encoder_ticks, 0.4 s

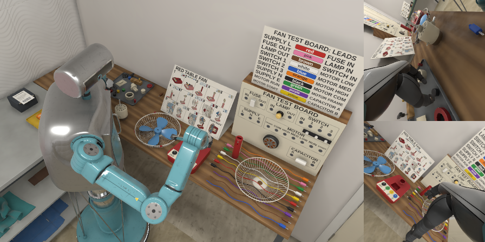R joints 68 40 -32 106 76 -98 2, 485 -193 321, -5 -2 -100, 66 75 -5, 96, tips 15 -12 123, 21 106 124, 4 106 125. L joints -36 15 79 99 84 -87 -105, 86 593 54, 21 30 -93, -82 57 0, 20, tips 15 -22 124, 15 -71 125, 6 -44 74. Torso joints 350. Base. Camera 265 -932 1281, 13 69 -71, 99 -16 2
2822,2499,1681,3255,2918,935,2071,96,15,-12,123,21,106,124,4,106,125,1641,2214,2947,3180,3006,1057,857,20,15,-22,124,15,-71,125,6,-44,74,350,0,0,2048

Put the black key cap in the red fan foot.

2822,2499,1681,3254,2917,935,2071,96,15,-12,123,21,106,124,4,106,125,1654,2219,2929,3149,2993,1071,836,20,15,-22,124,15,-72,125,6,-44,74,350,0,0,2048
